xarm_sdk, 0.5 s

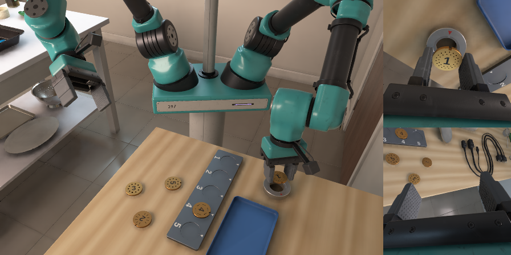R 563 -346 249, 77 41 -49, 64 -49 60, 94. L 635 110 57, 14 1 -99, 10 -100 1, 44. Camera 1143 -145 637, -77 5 -63, 6 100 0
right.set_servo_cartesian([562.5, -346.1, 248.7, 129.1, -39.4, 90.7])
right.set_gripper_position(850)
left.set_servo_cartesian([634.9, 109.6, 56.8, 179.7, -8.0, 5.7])
left.set_gripper_position(396)

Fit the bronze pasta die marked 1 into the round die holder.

left.set_servo_cartesian([639.1, 111.7, 39.3, 179.7, -8.1, 5.7])
left.set_gripper_position(304)
